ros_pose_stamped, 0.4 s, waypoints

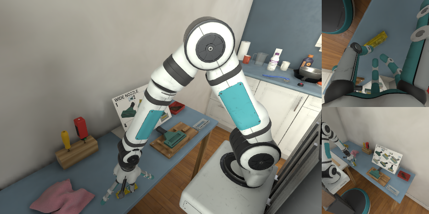R 419 218 70, 18 -6 -98, 94 -27 19, 26, tips 0 -21 147, 112 -37 129, 12 16 147, -13 17 147, -109 -35 133. Base. Camera 49 496 753, 52 -67 -53, -75 -65 8
pose: {position: {x: 0.4188, y: 0.2180, z: 0.0697}, orientation: {x: 0.796, y: 0.597, z: 0.056, w: 0.078}}
gripper: {position: 0.0259}
thumb: {thumb_x: 0.0000, thumb_y: -0.0215, thumb_z: 0.1469}
index: {index_x: 0.1124, index_y: -0.0366, index_z: 0.1293}
middle: {middle_x: 0.0120, middle_y: 0.0163, middle_z: 0.1465}
ring: {ring_x: -0.0126, ring_y: 0.0168, ring_z: 0.1467}
little: {little_x: -0.1090, little_y: -0.0349, little_z: 0.1328}
base: {forward: 0.0000, left: 0.0000, turn_left: 0.000}

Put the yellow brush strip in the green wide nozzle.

pose: {position: {x: 0.4190, y: 0.2152, z: 0.0391}, orientation: {x: 0.796, y: 0.598, z: 0.058, w: 0.076}}
gripper: {position: 0.0257}
thumb: {thumb_x: 0.0000, thumb_y: -0.0205, thumb_z: 0.1469}
index: {index_x: 0.1121, index_y: -0.0369, index_z: 0.1290}
middle: {middle_x: 0.0123, middle_y: 0.0166, middle_z: 0.1467}
ring: {ring_x: -0.0127, ring_y: 0.0169, ring_z: 0.1459}
little: {little_x: -0.1129, little_y: -0.0365, little_z: 0.1290}
base: {forward: 0.0001, left: 0.0001, turn_left: 0.000}
